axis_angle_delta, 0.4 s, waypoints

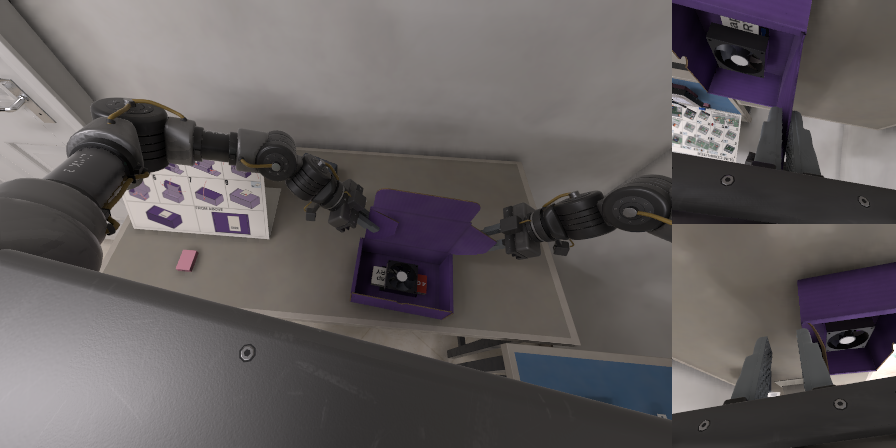R 500 -254 939, 5 53 -85, -100 -4 -9, 26. L 472 7 957, 2 -74 -67, 100 3 -1, 6. Base. Camera 116 16 1551, 49 12 -86, 24 -97 0

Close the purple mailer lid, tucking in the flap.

right position: -2.1 4.0 -0.4; rotation: 0.95 0.31 0.05 14.4; gripper: 7.0
left position: 0.0 -0.1 -0.1; rotation: 0.41 -0.34 0.84 0.4; gripper: 0.6
base: 0.0 0.0 0.0
